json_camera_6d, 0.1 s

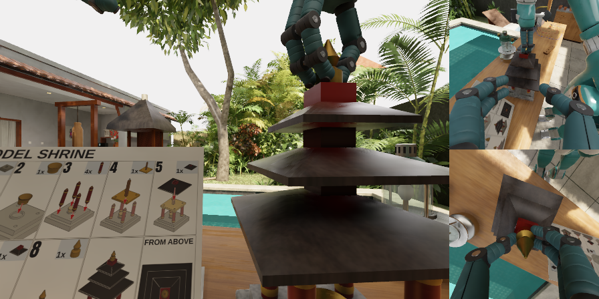R 123 -89 238, 1 100 -1, -90 0 -43, 20, tips 0 -19 145, 12 18 146, -12 17 146. L -115 -169 182, 83 53 19, 22 0 -98, 50, tips 0 34 145, 12 -33 147, -12 -33 147. Base. Head -18 0. Camera 1110, 0 -100 0
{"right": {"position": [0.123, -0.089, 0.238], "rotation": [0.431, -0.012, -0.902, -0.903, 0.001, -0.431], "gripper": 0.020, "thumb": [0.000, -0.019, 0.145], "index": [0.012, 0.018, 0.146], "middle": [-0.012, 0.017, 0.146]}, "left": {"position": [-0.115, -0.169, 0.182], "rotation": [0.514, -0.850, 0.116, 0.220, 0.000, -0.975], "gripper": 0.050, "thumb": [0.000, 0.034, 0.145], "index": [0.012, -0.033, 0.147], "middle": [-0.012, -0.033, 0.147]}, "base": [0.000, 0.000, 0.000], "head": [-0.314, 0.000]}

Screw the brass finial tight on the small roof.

{"right": {"position": [0.122, -0.089, 0.236], "rotation": [0.036, -0.007, -0.999, -0.999, 0.003, -0.036], "gripper": 0.005, "thumb": [0.000, -0.002, 0.138], "index": [0.012, 0.004, 0.141], "middle": [-0.012, 0.007, 0.142]}, "left": {"position": [-0.115, -0.170, 0.181], "rotation": [0.515, -0.850, 0.113, 0.220, 0.004, -0.975], "gripper": 0.050, "thumb": [0.000, 0.034, 0.145], "index": [0.012, -0.033, 0.147], "middle": [-0.012, -0.033, 0.147]}, "base": [0.000, 0.000, 0.000], "head": [-0.313, 0.001]}
